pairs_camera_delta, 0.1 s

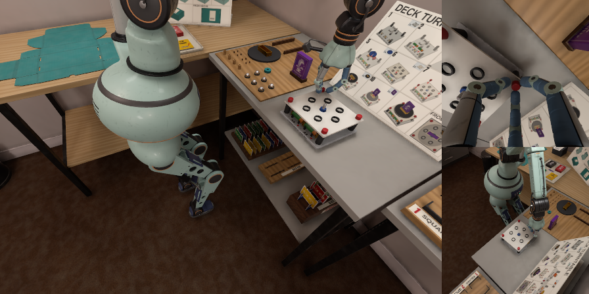R 337 -197 700, -1 64 77, 81 -45 38, 20, tips 0 -18 146, 16 9 146, -16 9 146. Base. Camera 1278, 2 -64 -77

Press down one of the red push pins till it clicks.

position x=+0 y=-3 z=-3 grip=+2 thumb thumb_x=+0 thumb_y=-1 thumb_z=+0 index index_x=+1 index_y=+0 index_z=+0 middle middle_x=-1 middle_y=+0 middle_z=+0 | base forward=+0 left=+0 turn_left=+0.0
